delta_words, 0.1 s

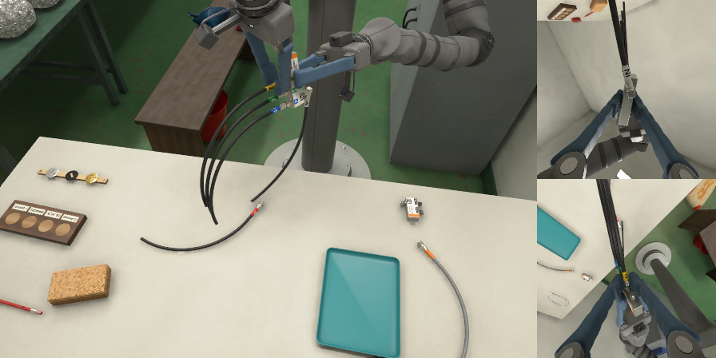R -1 437 567, 14 98 14, -66 -1 75, 10. L 32 447 594, -75 -14 -65, 65 -35 -68, 16. Camera 753, -3 78 62, 100 4 0

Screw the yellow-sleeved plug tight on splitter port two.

R away 1 tipaway 0 close 10 L away 1 tipaway 0 close 16
